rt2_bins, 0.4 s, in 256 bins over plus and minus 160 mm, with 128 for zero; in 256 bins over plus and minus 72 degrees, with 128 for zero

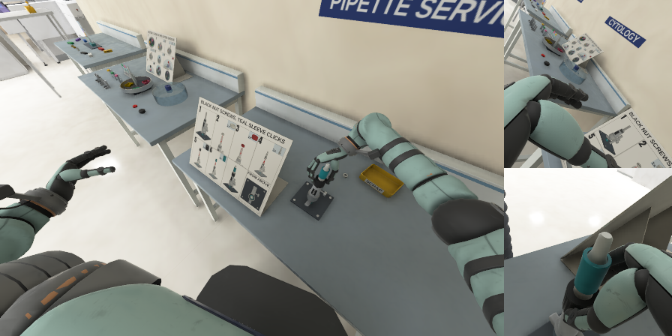R 491 -57 160, -48 -5 -88, -10 100 0, 32, tips 12 17 104, 18 62 105, 3 62 105. L 249 465 329, 86 -50 -9, -49 -87 9, 81, tips 13 10 103, 18 -89 104, 3 -89 105. Base. Camera 112 30 623, 59 24 -77, 34 -94 -3

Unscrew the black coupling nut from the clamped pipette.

0 128 127 127 127 128 55 112 128 122 128 128 132 128 128 132 128 128 128 128 128 128 128 0 128 128 128 128 128 128 128 128 128 128 128 128
